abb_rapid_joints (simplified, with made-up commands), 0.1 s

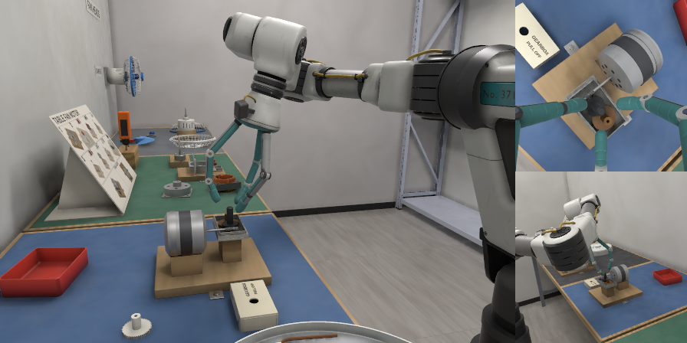R joints 98 65 -75 130 -96 95 -55, 454 -214 134, 31 -1 -95, 45 -88 15, 41, tips 0 -26 199, 24 14 199, -24 14 200. Torso joints 254. Camera 505 446 357, -14 -96 -24, -99 15 0
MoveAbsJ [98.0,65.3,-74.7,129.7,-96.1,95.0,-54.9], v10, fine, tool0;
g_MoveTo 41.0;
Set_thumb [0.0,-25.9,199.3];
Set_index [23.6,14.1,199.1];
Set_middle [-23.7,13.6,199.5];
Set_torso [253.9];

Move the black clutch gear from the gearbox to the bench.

MoveAbsJ [96.5,65.5,-75.4,129.9,-97.9,93.7,-55.0], v80, fine, tool0;
g_MoveTo 37.8;
Set_thumb [0.0,-23.3,199.3];
Set_index [21.7,12.4,199.1];
Set_middle [-20.1,11.5,198.5];
